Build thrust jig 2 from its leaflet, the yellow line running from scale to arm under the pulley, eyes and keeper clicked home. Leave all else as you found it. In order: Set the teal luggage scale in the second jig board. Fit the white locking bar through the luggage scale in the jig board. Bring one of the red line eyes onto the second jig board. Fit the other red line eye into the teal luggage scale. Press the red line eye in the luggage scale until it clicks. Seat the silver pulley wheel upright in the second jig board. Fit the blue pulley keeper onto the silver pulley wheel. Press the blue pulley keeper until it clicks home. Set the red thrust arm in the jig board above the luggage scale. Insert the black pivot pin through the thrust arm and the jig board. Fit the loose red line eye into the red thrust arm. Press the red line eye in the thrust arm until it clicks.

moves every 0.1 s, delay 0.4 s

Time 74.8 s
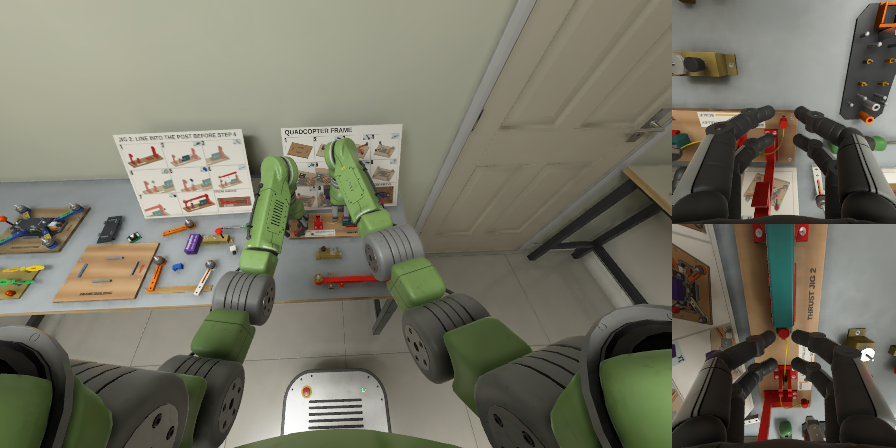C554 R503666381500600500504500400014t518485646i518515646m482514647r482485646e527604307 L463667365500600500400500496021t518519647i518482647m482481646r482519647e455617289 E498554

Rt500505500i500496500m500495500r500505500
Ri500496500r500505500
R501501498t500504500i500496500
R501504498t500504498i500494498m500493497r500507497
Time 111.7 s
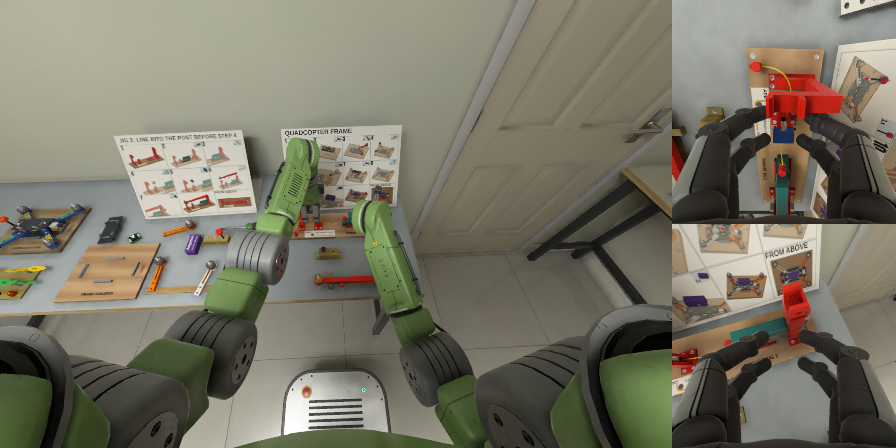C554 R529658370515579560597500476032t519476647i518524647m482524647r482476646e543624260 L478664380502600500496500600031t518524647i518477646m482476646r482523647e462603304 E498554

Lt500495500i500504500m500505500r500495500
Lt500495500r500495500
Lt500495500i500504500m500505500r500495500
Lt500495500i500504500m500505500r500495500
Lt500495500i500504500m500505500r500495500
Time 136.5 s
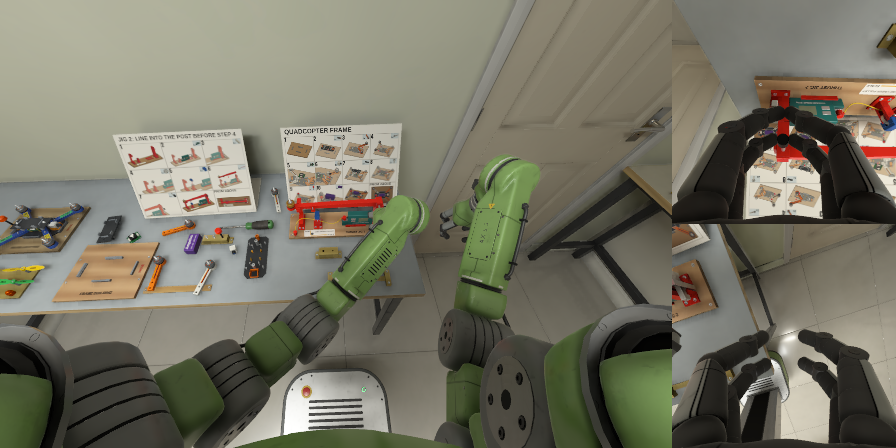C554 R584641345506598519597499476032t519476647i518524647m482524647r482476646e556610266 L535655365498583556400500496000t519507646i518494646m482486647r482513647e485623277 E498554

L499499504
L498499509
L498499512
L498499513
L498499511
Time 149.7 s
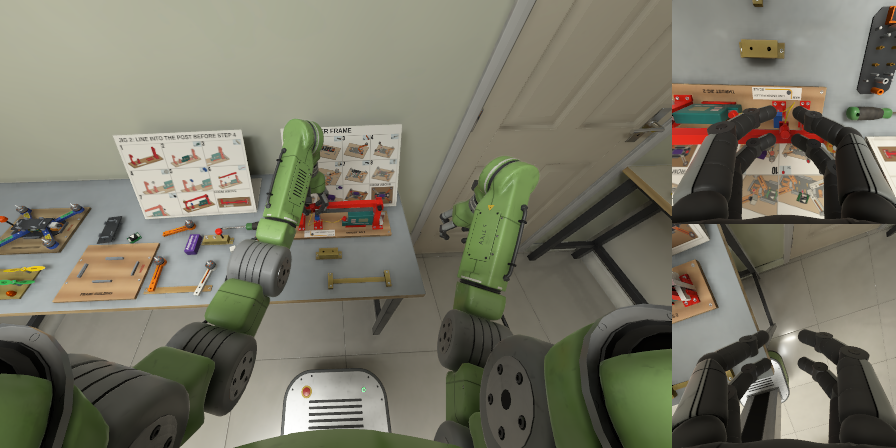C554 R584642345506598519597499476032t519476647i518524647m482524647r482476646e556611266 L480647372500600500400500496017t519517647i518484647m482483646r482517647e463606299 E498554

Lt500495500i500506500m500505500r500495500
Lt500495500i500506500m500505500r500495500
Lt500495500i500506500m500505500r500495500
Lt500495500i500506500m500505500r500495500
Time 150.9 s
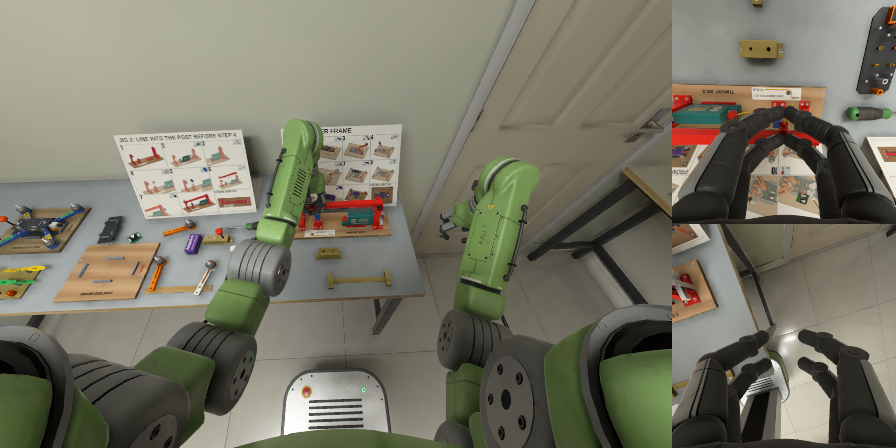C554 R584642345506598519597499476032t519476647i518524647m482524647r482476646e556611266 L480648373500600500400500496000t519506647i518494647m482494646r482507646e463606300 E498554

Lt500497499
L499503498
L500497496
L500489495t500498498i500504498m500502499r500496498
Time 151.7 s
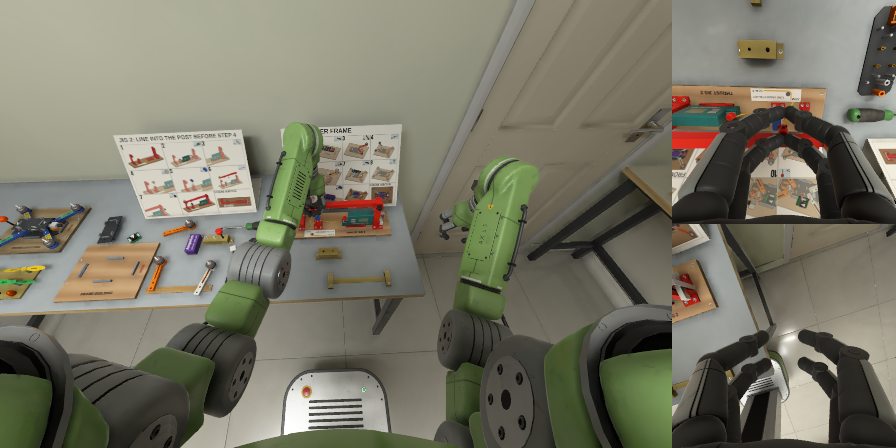C554 R584642345506598519597499476032t519476647i518524647m482524647r482476646e556611266 L480648372500600500400500496000t519507647i518494647m482494646r482507646e463607299 E498554

L500484486t500507500r500509500
L500490489i500497500
L500495494
hold
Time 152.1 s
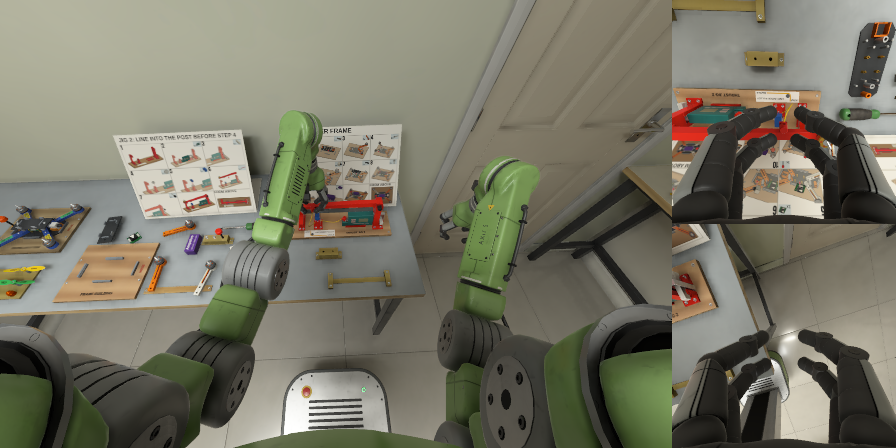C554 R584642345506598519597499476032t519476647i518524647m482524647r482476646e556611266 L480639368500600501400500496024t519521647i518481647m482481647r482519647e463602297 E498554

hold
hold
hold
hold
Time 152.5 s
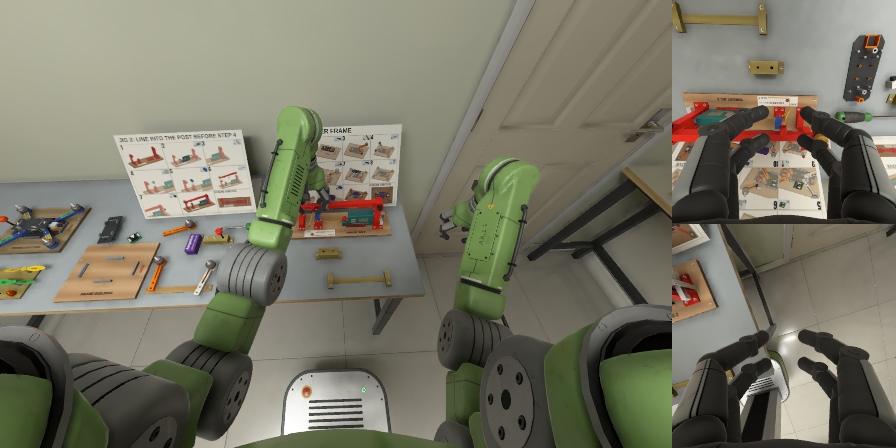C554 R584642345506598519597499476032t519476647i518524647m482524647r482476646e556611266 L480635364500600500400500496034t519525647i518475647m482475647r482525647e462599294 E498554

hold
hold
hold
hold
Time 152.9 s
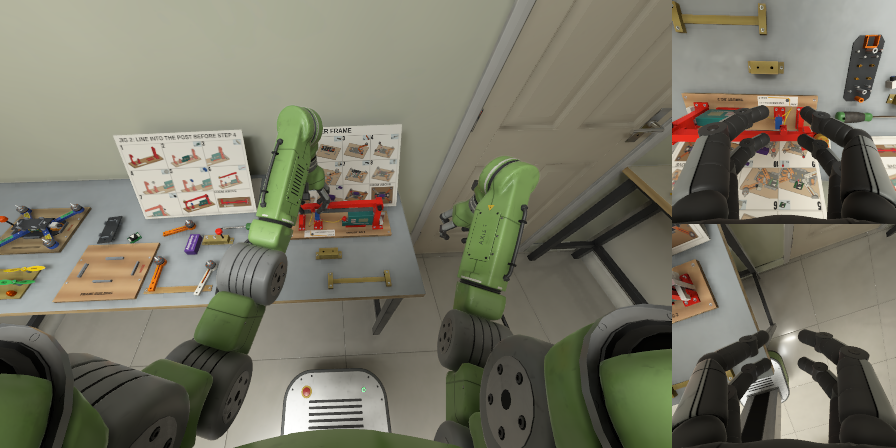C554 R584642345506598519597499476032t519476647i518524647m482524647r482476646e556611266 L480635364500600500400500496034t519525647i518475647m482475647r482525647e462599294 E498554

hold
hold
hold
hold
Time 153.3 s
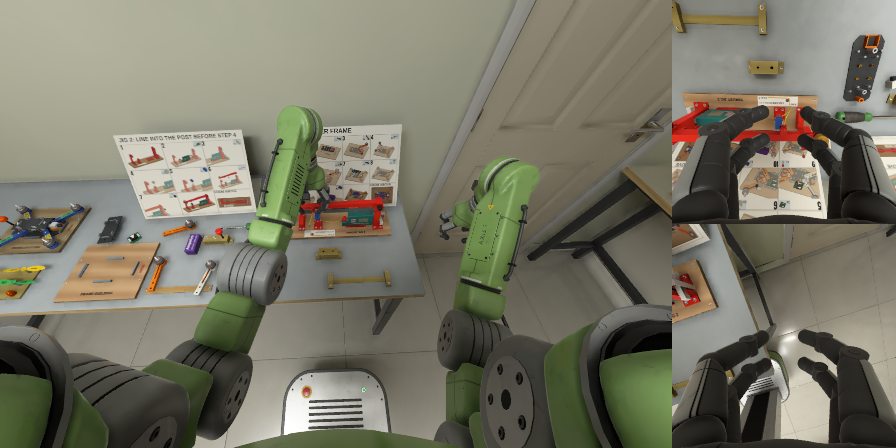C554 R584642345506598519597499476032t519476647i518524647m482524647r482476646e556611266 L480635364500600500400500496034t519525647i518475647m482475647r482525647e462599294 E498554

done
